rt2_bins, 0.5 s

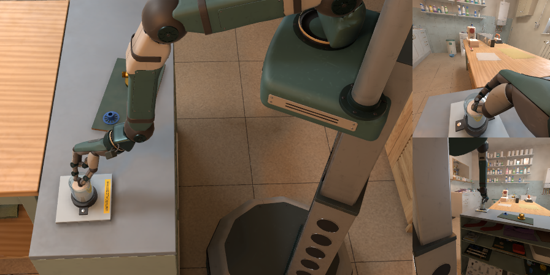R 558 326 907, 9 60 -80, 99 -15 0, 2, tips 16 33 124, 16 55 126, 7 45 63. Base. Camera -23 890 2120, 21 -55 -81, -92 -39 2

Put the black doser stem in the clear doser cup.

0 128 128 127 128 128 128 223 126 114 130 126 145 131 128 127 131 128 128 128
